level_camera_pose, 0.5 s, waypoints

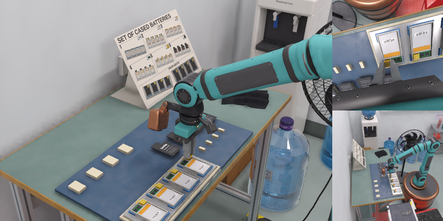R 75 806 1044, 0 100 -1, -56 -1 -83, 15. Camera 863, 0 53 85, 100 0 0
R519702511500600499444499417015

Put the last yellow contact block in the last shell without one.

R519704511500600499444499417012
